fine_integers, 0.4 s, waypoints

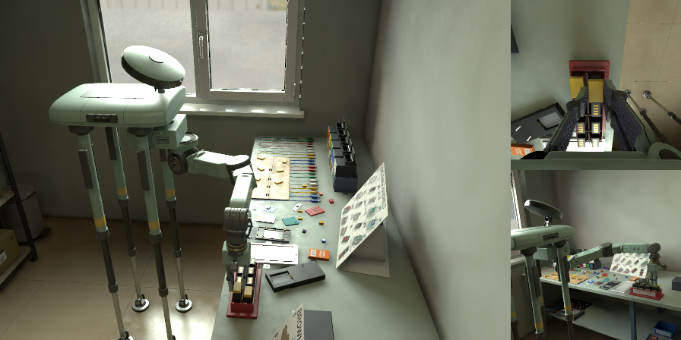R 516 -591 880, 0 0 -100, -100 1 0, 24. Base. Camera 639 -1602 1809, -6 89 -46, 100 6 0
51650,-59068,88040,-22041,22354,65,2447,0,0,0

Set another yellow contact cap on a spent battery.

51666,-59134,87056,-22044,22363,24,2100,9,-11,-1
